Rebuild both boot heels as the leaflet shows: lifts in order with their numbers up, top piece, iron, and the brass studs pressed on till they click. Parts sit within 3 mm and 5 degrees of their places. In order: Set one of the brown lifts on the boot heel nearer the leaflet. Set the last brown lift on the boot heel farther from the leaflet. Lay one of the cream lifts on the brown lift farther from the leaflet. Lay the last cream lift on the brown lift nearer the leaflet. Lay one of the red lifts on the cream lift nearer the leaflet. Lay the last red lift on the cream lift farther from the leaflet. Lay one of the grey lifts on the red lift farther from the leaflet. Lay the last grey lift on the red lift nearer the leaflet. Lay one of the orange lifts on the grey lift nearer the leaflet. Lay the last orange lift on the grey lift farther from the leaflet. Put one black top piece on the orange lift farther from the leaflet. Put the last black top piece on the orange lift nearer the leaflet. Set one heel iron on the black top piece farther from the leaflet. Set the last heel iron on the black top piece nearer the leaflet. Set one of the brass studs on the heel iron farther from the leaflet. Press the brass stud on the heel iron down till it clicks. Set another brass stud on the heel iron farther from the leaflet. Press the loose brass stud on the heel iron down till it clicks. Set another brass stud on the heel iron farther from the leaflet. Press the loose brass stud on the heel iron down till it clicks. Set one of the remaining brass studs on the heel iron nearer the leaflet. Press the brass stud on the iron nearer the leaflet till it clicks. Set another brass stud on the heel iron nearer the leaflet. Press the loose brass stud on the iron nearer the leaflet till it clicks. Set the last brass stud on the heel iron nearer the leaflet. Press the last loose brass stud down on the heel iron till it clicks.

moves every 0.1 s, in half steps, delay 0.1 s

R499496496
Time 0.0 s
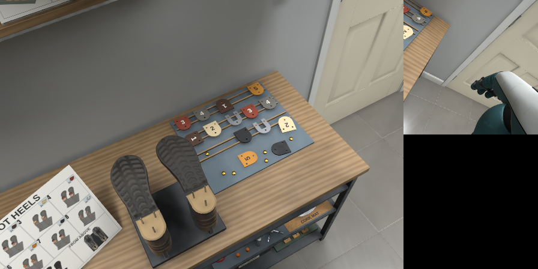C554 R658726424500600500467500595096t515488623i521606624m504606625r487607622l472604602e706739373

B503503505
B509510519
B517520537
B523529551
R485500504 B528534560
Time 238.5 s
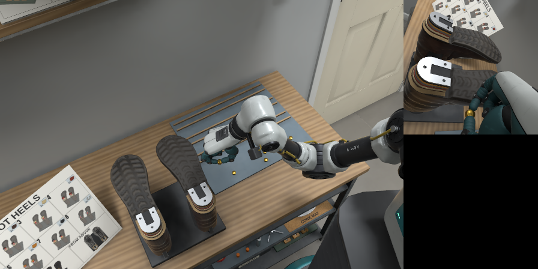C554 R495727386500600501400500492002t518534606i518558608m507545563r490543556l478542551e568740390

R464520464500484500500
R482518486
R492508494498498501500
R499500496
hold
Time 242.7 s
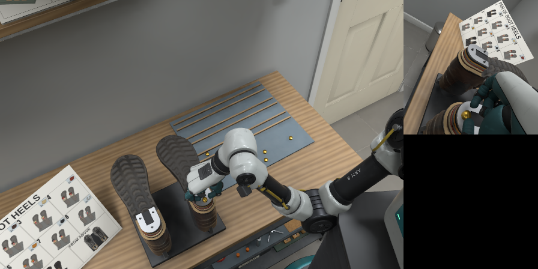C554 R486733362500600501403500478008t517530606i518563608m507543573r490541563l478540558e562740354

Ri501494500r500500502
Rt500502500i501494500
Ri500494499
Rt500502500i500495499
Rt500503500
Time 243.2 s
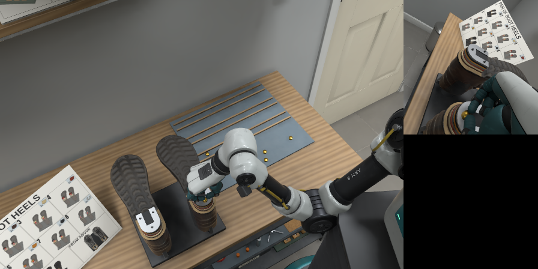C554 R486733362500600501403500478000t517536606i519553608m507544574r490540566l479539560e562740354

Rt500503500
R501498498t500504500
R501502498t500505500
R501506498t500502499i500497499
R501512498t501502498i501497498m500500497r500500498l500500498
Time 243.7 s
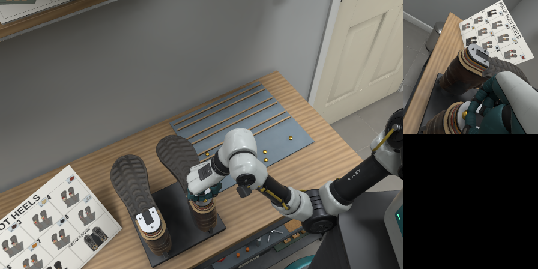C554 R486733362500600501403500478000t517540607i519552608m507544574r490540566l479539560e562740354

R503520497t501506496i501493496r500500497
R503526497t503516490i504485490m500500497r500500497l500500497
R503532497t504524483i505478483m500500497r500500497
R503536497t505525482i506477482m500500497r500500497l501501498
R503538497m500500497r500500497l501501498
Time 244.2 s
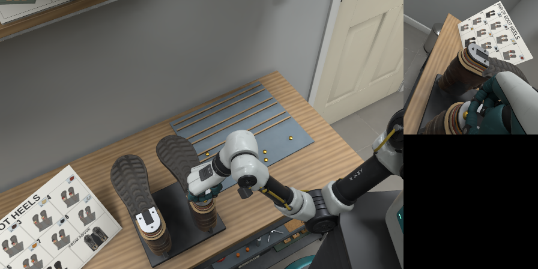C554 R486734362498600500402498478000t517541604i520551606m507544570r490540562l478539556e563741354

R501540498m500500497r500500497l501501498
R501540498500498494500m500500497l500500498
Ri505477483m500500497r500501498l500500498
Rm500500497r500501498l500500498
Rl500501498
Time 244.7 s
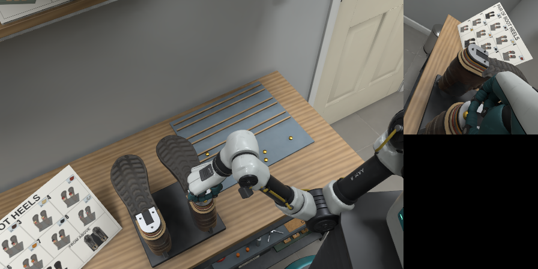C554 R486734362497600500403497478000t518541604i520551605m507544565r490541558l479540553e564741355

R503528497m500501498r500501499
R503510497
R503492497r499501499l500501499
R503476497r499501499
R503468497t505525480i506477480r499501499
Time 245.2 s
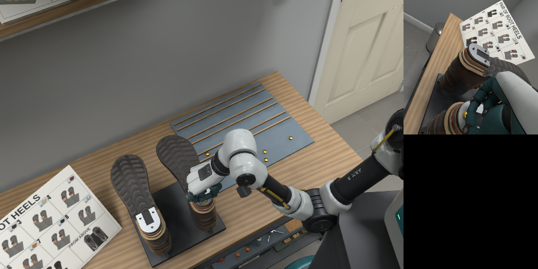C554 R486733362500600500403500477000t517541606i520550607m507545563r490542556l478542551e562740355

R503470497t504522484i505481484r500501500
R503480497t504521485i505481485m500500501l501499501
Rt504521484r500500501
Rt504521485i505482485
hold
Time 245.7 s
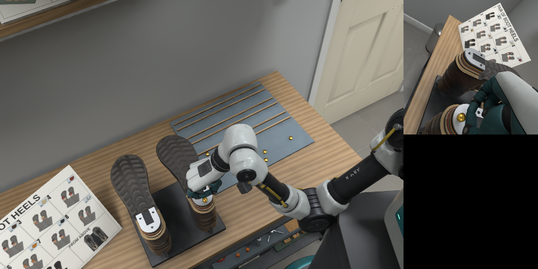C554 R486729362500600500403500477000t517541606i519550607m507545564r490542557l478541552e559738354

Rt504520484
Rt503517487i504485488m500500498r500501498l500501498
Rt503514489i504487490m500501497
Rt502511491i503490492r500501498
Rt501508494i502494495m500501497r500501498l500501498
R501494504500502500500t501506495i502496496
R497484530500510500500t501500498i501502499m500499502r500499502l500499501
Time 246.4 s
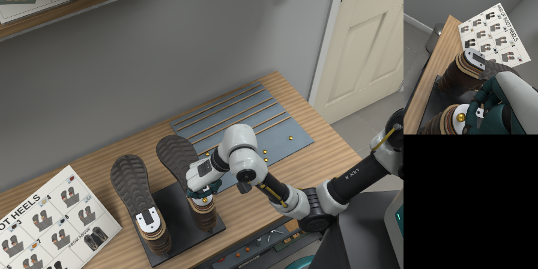C554 R486729362500600500403500477000t517541606i519551607m507546560r490544554l478543549e559738354

R495476559501522502500t500490501i499512501m499497510r500499505l501497506
R497472592501532502500t499484501i497518502m499499510r500497508l501497509
R503474613500542500500m500499510r500498506l501498508
R516484622500548500500i498507500m500500506r500499503
R528500623500550500500t500499500i499501500m500500504r500500502
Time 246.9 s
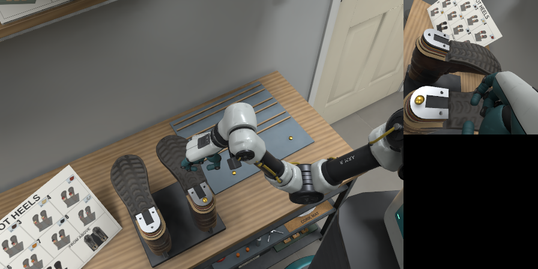C554 R485724384500600500400500504015t517526606i519568608m506544572r490541562l479539558e557737373

R539518618500550500500m500500502r500500502l500500501
R547534610501550502500r500500502
R555552599501550502500r500500502
R558564588500548500500t500501501i499499500r500500502
R559578575500546500500
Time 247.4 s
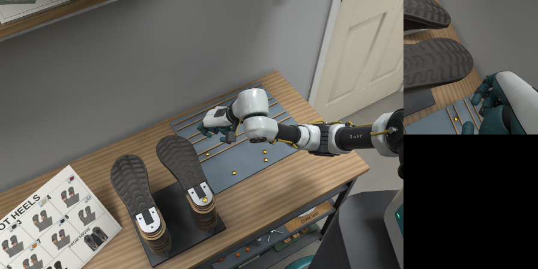C554 R496733413500600500412500547015t517526606i518568608m506544574r490541565l478539559e577735409

R558588561500544500500i500499500
R554602548500542500500t500501500i500499500
R548612533500540500500
R538618513500536500500
R525620493502532499500
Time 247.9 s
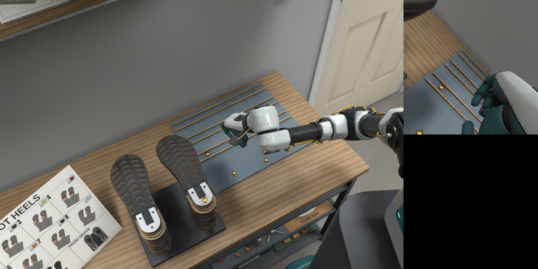C554 R510759427500600500435500576013t517527607i517567608m506544574r490541566l478539559e602732421

R509618473502526499500
R498608461502518499500
R490580461500512500500
R487552468
R491526480500504500500
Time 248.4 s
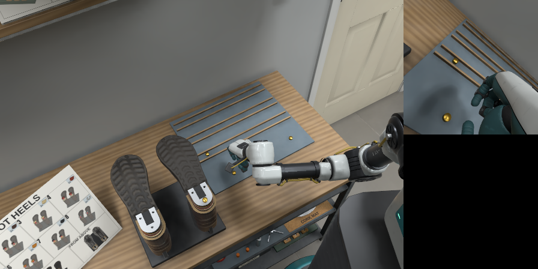C554 R511786420500600500450500587013t517527607i517567608m506544574r490541566l478539559e604748394

R496508491
hold
R499498498
hold
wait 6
R493514498
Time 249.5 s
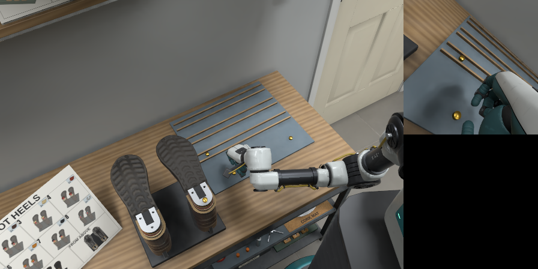C554 R510788419500600500451500587013t517527607i517567608m506544574r490541566l478539559e603749389

R487530497
R488532495
R495526497502500501500
R499518498
R501514498
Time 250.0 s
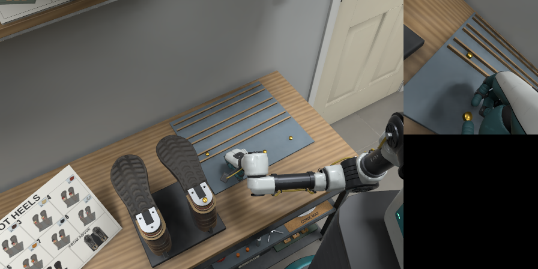C554 R508795418500600501451499587013t517527607i517567608m506544574r490541566l478539559e601750387

R499506498
hold
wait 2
Rt501504500i501495500
hold
Ri500495500
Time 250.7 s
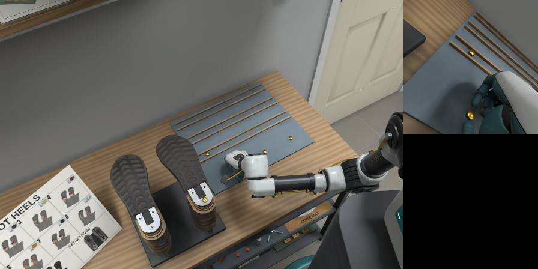C554 R508797418499600501451499587011t517528607i517565608m506544574r490541566l478539559e601750386

Rt500502500i500495500
Rt500502500i501495500
Rt500502500i501495500
Rt500499499i500499499
Rt500501498i500498498m500500499r500500499
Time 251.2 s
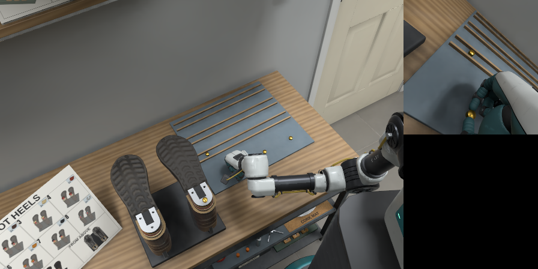C554 R508797418499600501451499587004t518532607i519558608m506544574r490541566l478539559e601750386

Rt500505497i500496497m500500497r500500497l501500497
Rt501506498i501495498
R501496498m500500497r500500497
R501494498t500505498i501493497m500500497r500500497l501500498
R499488498t500506498m500500497r500500497l501501498
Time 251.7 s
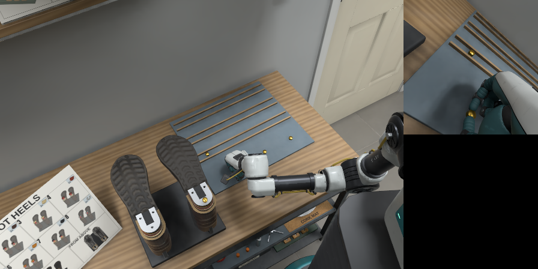C554 R508797418499600501451499587003t518533606i519558608m506544571r490540563l479539557e601750386

R499480498m500500497r500500497l500500498
R499474498m500500497r500500497l500500498
R501472498
R501472498m500500497r500501498l500501498
R499478498
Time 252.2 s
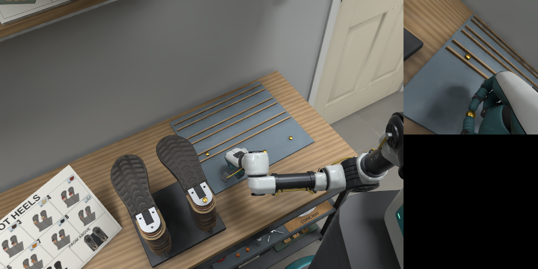C554 R508792418499600501451499587003t518533606i518558608m507544567r491540559l479539553e601750387

R500484500
Rm500501498r499501499l500501499
hold
hold
R498472492500488500500r500501499l500501499
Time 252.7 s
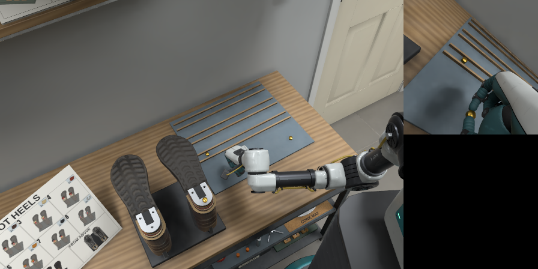C554 R508789418499600501451499587003t518533606i518558608m507545563r490542557l478541551e601750388

R493444483500474500500
R490420471500470500500
R490406461500470500500
R488396454500472500500
R486394448499474498500
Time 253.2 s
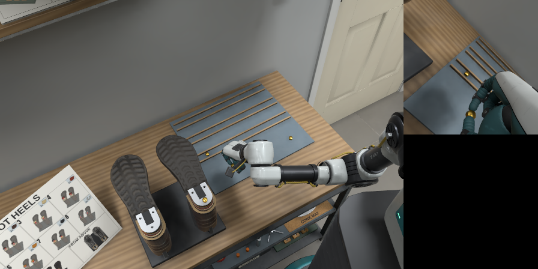C554 R507775413499600501435499576003t518533606i518558608m507545563r490543556l478542551e601749390

R485396444499478498500
R482398441499480498500
R482398439500478500500
R479400435500478500500
R477406429500478500500
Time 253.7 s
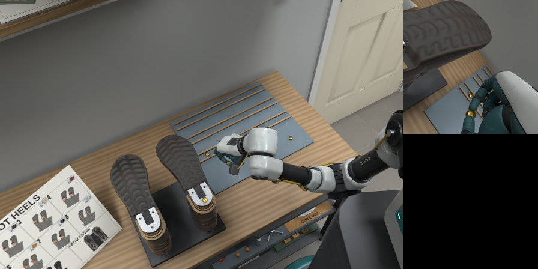C554 R503748399499600501421499561003t518533606i518558608m507545563r490543556l478542551e585749379

R474414424499476498500
R469432421499470498500
R465454422500468500500
R469484438500472500500
R476504457500478500500
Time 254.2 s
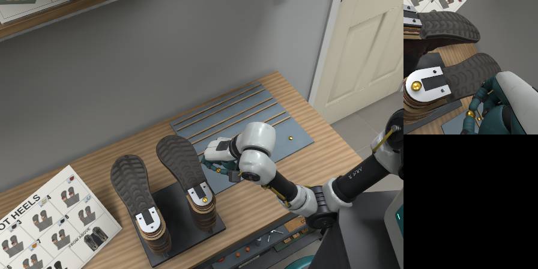C554 R495729380500600501408500540003t518533606i518558608m507545563r490543556l478542551e565742356

R486510477500486500500
R495504489
R501500496498498501500
hold
hold
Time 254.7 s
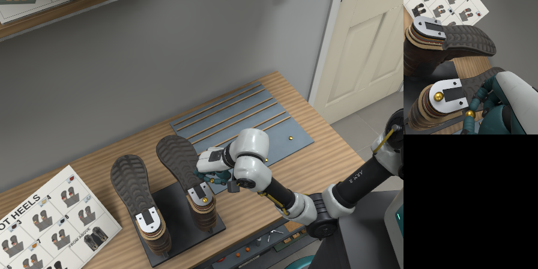C554 R491731374500600500404500529003t518533606i518558608m507545563r490543556l478542551e564740351

hold
hold
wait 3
R483500492
R466504488
R468510490501500502500
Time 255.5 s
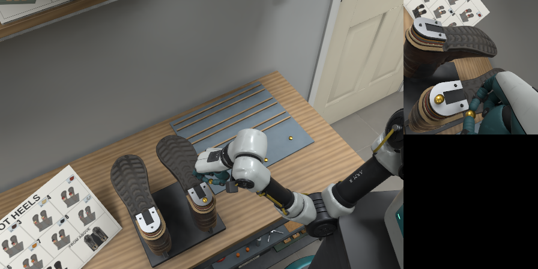C554 R489731374500600500404500529003t518533606i518558608m507545563r490543556l478542551e564740351

R484514494
R497516497
R501512498
R501506498
hold
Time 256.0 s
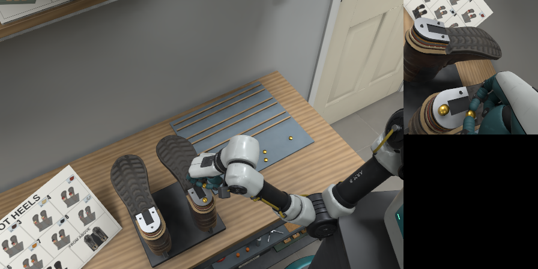C554 R486735373499600500404499529003t518533606i518558608m507545563r490543556l478542551e564740351

Rt500504498r500501500
R503498497t500502499i501495497l500500501
Rt500501499m500500502r500500501l501499502
Rt500501500i501498499m500500501l500500501
R501494498t500501500i500499500m500500499r500500499l500500499
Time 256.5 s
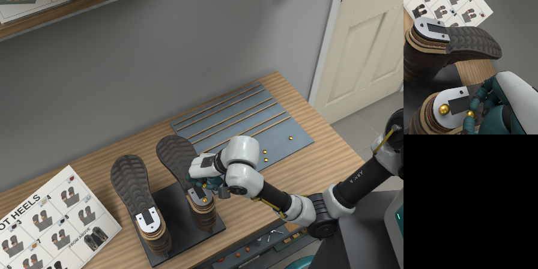C554 R486736373499600500404499529003t518533606i518558608m507545564r490543557l478542552e565741351

R501492498t500498500i500502500m500500499r500500499
R501490498t500495501i499504500
R504486499
R504484501t500499500i499504500m500499502r500499502l500500501
R504486501t500501499m500499506r500499504l501499503
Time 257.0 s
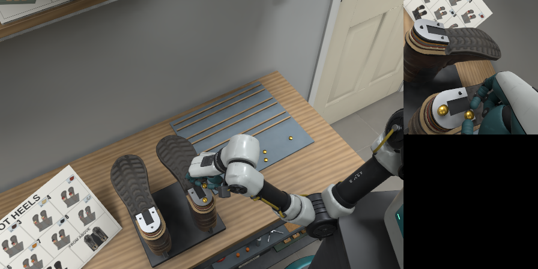C554 R486734373499600500404499529010t518529608i518562609m507545563r490543556l478542551e564740351

R502490499i500501499m500498507l501498506
R502494499m500500506r500499506l500499503
Rm500500505l500500502
Rr500499505l500500502
Rt500505500i501495500m500500503l501499504
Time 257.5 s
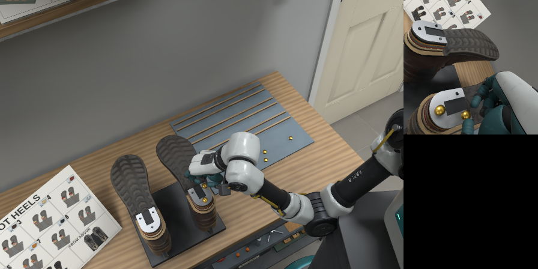C554 R486733373499600500404499529009t518530607i518564608m507543572r490541564l478540556e563740352

hold
Ri501495500
Ri500495500
Rt499501500i500495500
Rt499502500i500495500
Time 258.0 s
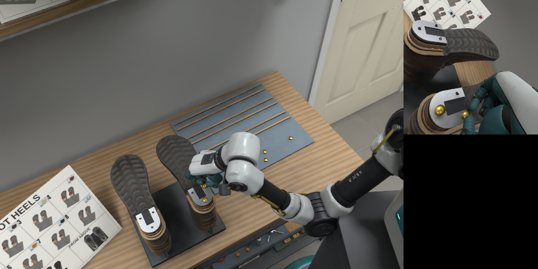C554 R486733373499600500404499529000t518535607i519556608m507543574r490540566l479539559e563740352

Rt500503500i501495500
Rt500504500
hold
R501502498t500504500
R501506498t500505499
